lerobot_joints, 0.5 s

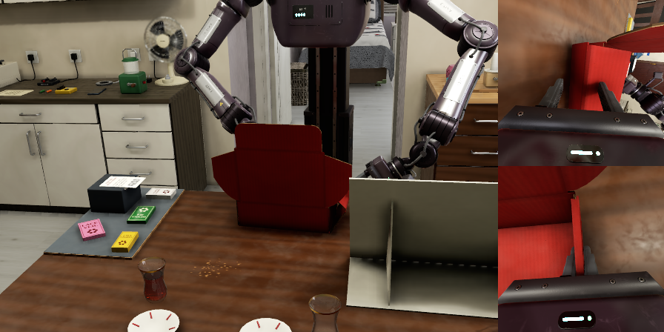R joints 24 37 -71 90 -9 -51 80, 470 -125 26, 51 2 -86, 4 -100 0, 9. L joints 35 53 -77 76 -26 30 111, 452 171 70, 20 -80 -57, 3 -58 82, 60. Torso joints 851. Base. Camera 1732 338 658, -88 -31 -35, -32 95 -5
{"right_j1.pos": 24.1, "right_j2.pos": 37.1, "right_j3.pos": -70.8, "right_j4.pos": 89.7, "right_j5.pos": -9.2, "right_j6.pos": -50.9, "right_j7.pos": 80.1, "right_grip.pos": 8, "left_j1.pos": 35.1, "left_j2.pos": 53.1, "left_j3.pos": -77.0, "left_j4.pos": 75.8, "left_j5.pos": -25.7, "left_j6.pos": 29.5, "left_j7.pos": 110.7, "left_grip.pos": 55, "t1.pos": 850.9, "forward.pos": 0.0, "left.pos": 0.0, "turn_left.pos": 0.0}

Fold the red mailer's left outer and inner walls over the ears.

{"right_j1.pos": 24.5, "right_j2.pos": 37.3, "right_j3.pos": -73.4, "right_j4.pos": 89.0, "right_j5.pos": -4.8, "right_j6.pos": -49.5, "right_j7.pos": 78.6, "right_grip.pos": 5, "left_j1.pos": 35.0, "left_j2.pos": 55.4, "left_j3.pos": -75.9, "left_j4.pos": 96.7, "left_j5.pos": -22.8, "left_j6.pos": -6.6, "left_j7.pos": 114.6, "left_grip.pos": 55, "t1.pos": 850.3, "forward.pos": 0.0, "left.pos": -0.1, "turn_left.pos": 0.0}
